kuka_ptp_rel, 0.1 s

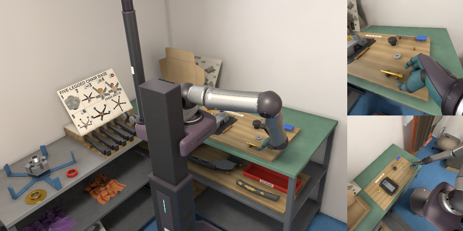R joints 81 86 34 92 31 28 -86, 429 -183 829, 2 64 -77, 100 -2 0, 30, tips 15 17 125, 15 80 125, 6 43 74, -9 40 65, -21 39 59. Torso joints 828. Base. Camera -884 -801 1853, 63 60 -49, 64 -76 -9

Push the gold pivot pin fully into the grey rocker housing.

GRIP(27.7)
SET_thumb({thumb_x 0.0, thumb_y -7.9, thumb_z 0.0})
SET_index({index_x 0.0, index_y 6.9, index_z 0.0})
